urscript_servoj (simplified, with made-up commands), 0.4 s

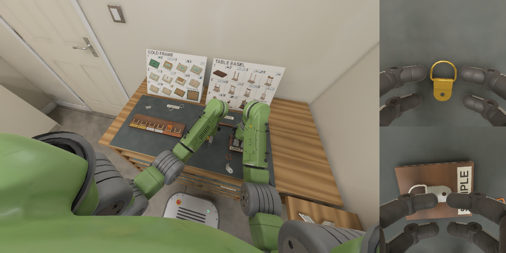R joints -6 -20 79 54 120 148 -51, 480 -153 875, 0 0 -100, -100 4 0, 8, tips 18 -12 130, 18 12 130, -18 12 131, -18 -12 131. L joints -27 -3 60 54 120 145 -34, 485 6 847, 0 4 -100, 100 -4 0, 33, tips 18 24 131, 18 -25 131, -18 -32 134, -18 31 134. Torso joints 671. Base. Camera 103 17 1505, 54 14 -83, 25 -97 0
right: servoj([-0.1120, -0.3528, 1.3783, 0.9440, 2.0901, 2.5886, -0.8971])
right: rq_move(239)
right: set_thumb([0.018, -0.012, 0.130])
right: set_index([0.018, 0.012, 0.130])
right: set_middle([-0.018, 0.012, 0.131])
right: set_ring([-0.018, -0.012, 0.131])
left: servoj([-0.4637, -0.0578, 1.0470, 0.9378, 2.0967, 2.5251, -0.5957])
left: rq_move(189)
left: set_thumb([0.018, 0.024, 0.131])
left: set_index([0.018, -0.025, 0.131])
left: set_middle([-0.018, -0.032, 0.134])
left: set_ring([-0.018, 0.031, 0.134])
set_torso([0.671])
set_base([0.000, 0.000, 0.0000])

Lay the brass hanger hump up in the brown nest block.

right: servoj([-0.1115, -0.3515, 1.3752, 0.9449, 2.0918, 2.5864, -0.8960])
left: servoj([-0.3866, -0.1205, 1.1374, 0.9438, 2.0896, 2.5779, -0.7037])
left: rq_move(181)
left: set_thumb([0.018, 0.025, 0.132])
left: set_index([0.018, -0.026, 0.131])
left: set_middle([-0.018, -0.026, 0.130])
left: set_ring([-0.018, 0.027, 0.130])
set_base([0.000, 0.000, -0.0001])
